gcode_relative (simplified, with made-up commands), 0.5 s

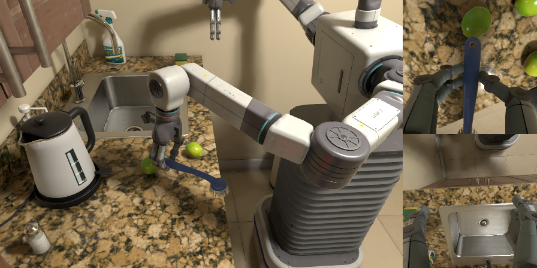R 489 -317 260, 0 0 -100, 0 100 0, 126, tips 0 -75 146, 12 74 147, -12 74 147. L 667 272 83, 6 3 -100, -61 -79 -7, 19, tips 0 20 145, 12 -16 146, -12 -16 146. Camera 611 871 628, -5 -80 -60, -100 6 1

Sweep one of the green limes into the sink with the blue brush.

T1 G91 G1 X-0.1 Y-0.4 Z-0.1
T2 G91 G1 X-33.3 Y-115.1 Z-0.2 A0.0 B0.7 C-40.2 S4.1
